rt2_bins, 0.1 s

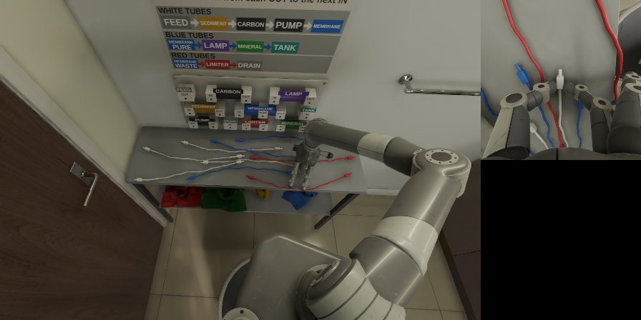R 609 109 802, 1 -2 -100, -100 -6 -1, 10, tips 0 -20 174, 30 115 165, 0 14 175, -30 115 165. Base. Head 22 60. Camera 1 182 1782, 47 19 -86, 37 -93 0

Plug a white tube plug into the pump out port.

0 128 128 129 125 129 129 255 128 128 128 128 127 129 128 128 128 128 127 129 128 128 128 128 128
